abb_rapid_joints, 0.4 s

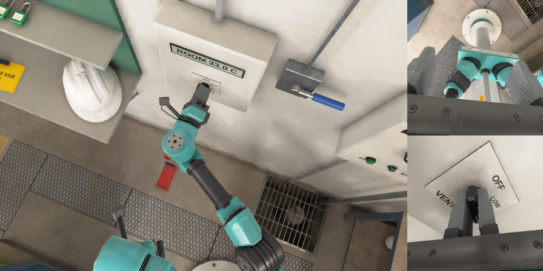R joints -22 62 47 -115 60 35, 923 -44 1270, 85 -53 0, -20 -33 92, 11. L joints -31 13 77 -17 100 30, 497 185 1369, 0 0 -100, 0 -100 0, 94. Camera 554 33 2152, 25 -6 -97, -17 -98 2
T_ROB_R: MoveAbsJ [-22.5,62.4,47.4,-115.1,60.4,35.3], vmax, fine, tool0;
T_ROB_R: g_MoveTo 11.4;
T_ROB_L: MoveAbsJ [-31.3,13.2,77.1,-17.3,100.0,29.8], vmax, fine, tool0;
T_ROB_L: g_MoveTo 94.0;

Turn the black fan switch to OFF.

T_ROB_R: MoveAbsJ [-22.4,62.3,47.5,-115.9,60.5,-2.9], vmax, fine, tool0;
T_ROB_R: g_MoveTo 0.3;
